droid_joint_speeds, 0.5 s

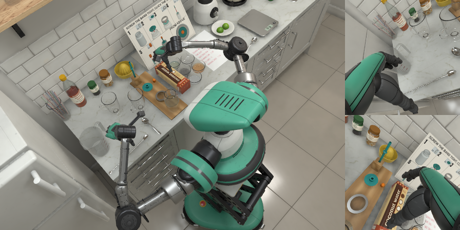R joints 102 51 -65 108 -112 95 -121, 534 -181 1132, 2 4 -100, 99 -12 2, 96, tips 15 -12 123, 24 105 124, 6 106 125, -10 40 66, -21 39 59. L joints 89 76 -43 130 84 -98 49, 409 257 1136, 0 0 -100, -100 0 0, 96, tips 15 12 123, 21 -106 124, 4 -106 125, -12 -107 122, -28 -104 102. Torso joints 231. Base. Camera -217 461 2229, 40 -33 -85, -78 -62 -12

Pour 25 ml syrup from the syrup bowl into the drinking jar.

[-0.38, 0.82, 0.03, 0.47, -0.09, -0.36, 0.34, 0.00, 0.000, 0.000, 0.000, 0.000, 0.000, 0.000, 0.000, 0.000, 0.000, 0.000, 0.000, 0.000, 0.000, 0.000, 0.000, 0.00, 0.00, 0.00, 0.00, 0.00, 0.00, 0.00, 0.00, 0.000, 0.000, 0.000, 0.000, 0.000, 0.000, 0.000, 0.000, 0.000, 0.000, 0.000, 0.000, 0.000, 0.000, 0.000, 0.000, 0.000, 0.000, 0.000]
